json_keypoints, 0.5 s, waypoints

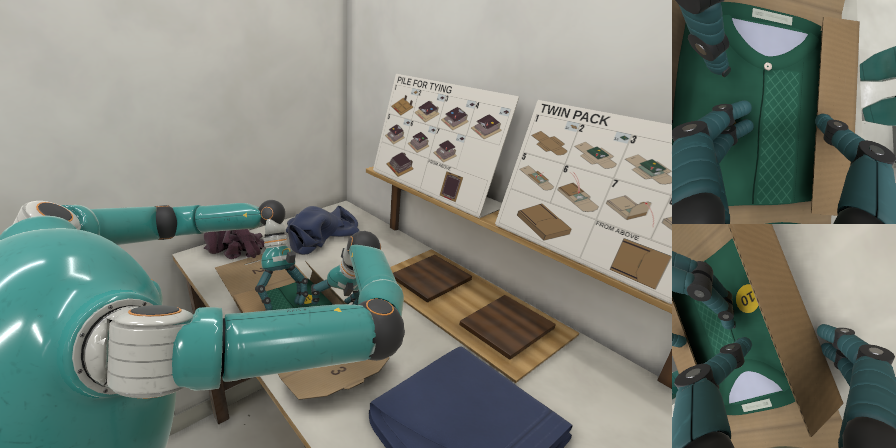R 561 -70 52, 1 45 -89, 79 -56 -27, 75, tips 0 -45 145, 12 44 147, -12 49 146. L 475 21 49, -25 -43 -87, -96 24 15, 70, tips 0 44 144, 12 -43 146, -12 -42 145. Base. Camera -79 -715 757, 63 62 -47, 70 -72 -1
{"right": {"points": [559.3, -124.1, 159.3, 523.6, -43.9, 64.7, 598.2, -96.8, 39.3], "thumb": [0.0, -45.2, 145.3], "index": [11.5, 44.0, 146.9], "middle": [-11.5, 49.4, 146.5]}, "left": {"points": [504.8, 73.1, 153.1, 432.1, 32.2, 55.8, 518.0, 10.6, 42.0], "thumb": [0.0, 43.9, 144.0], "index": [11.5, -43.2, 145.5], "middle": [-11.5, -42.4, 145.1]}, "base": [0.0, 0.0, 0.000]}

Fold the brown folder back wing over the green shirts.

{"right": {"points": [552.6, -122.2, 158.3, 522.9, -46.2, 61.9, 584.6, -91.1, 40.1], "index": [11.5, 43.9, 146.9], "middle": [-11.5, 37.8, 146.4]}, "left": {"points": [504.1, 73.3, 143.6, 429.9, 32.9, 47.1, 516.5, 11.3, 32.0], "thumb": [0.0, 43.5, 144.6], "index": [11.5, -43.1, 145.6], "middle": [-11.5, -48.5, 147.1]}, "base": [0.2, 0.2, 0.000]}
